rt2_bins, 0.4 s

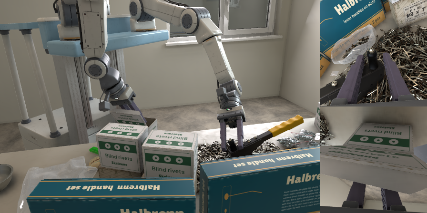R 544 -184 808, 17 45 -87, -97 -10 -24, 20. L 851 -132 782, 37 -84 -40, -92 -26 -31, 36. Camera 1057 -725 1144, -57 74 -36, 80 60 -5

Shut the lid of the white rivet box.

0 128 128 128 128 128 128 192 128 127 129 128 128 128 139
